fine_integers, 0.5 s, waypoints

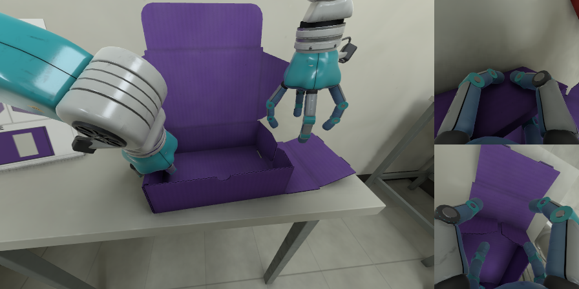R 422 -197 106, -3 -11 -99, -93 37 -1, 80, tips 0 -48 123, 45 0 123, 0 46 123, -46 0 123. L 428 85 28, 53 9 -84, 57 70 44, 14, tips 0 16 123, 14 0 123, 0 -11 123, -10 0 122. Base. Head -6 38. Camera 162 -9 271, 78 -8 -62, -10 -99 0
42243,-19719,10629,17159,-25178,1139,7992,0,-4779,12336,4542,0,12314,0,4553,12300,-4583,0,12323,42788,8534,2805,9793,24394,4081,1368,0,1576,12287,1380,0,12307,0,-1132,12251,-1024,0,12229,0,0,0,-1031,6628

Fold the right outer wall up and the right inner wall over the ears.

42971,-27771,9700,13319,-28253,-134,7903,0,-4610,12234,4647,0,12312,0,4663,12298,-4570,0,12324,42790,8474,2010,9556,24199,4361,35,0,663,11827,73,0,11673,0,45,11644,91,0,11628,43,0,1,-1022,6628
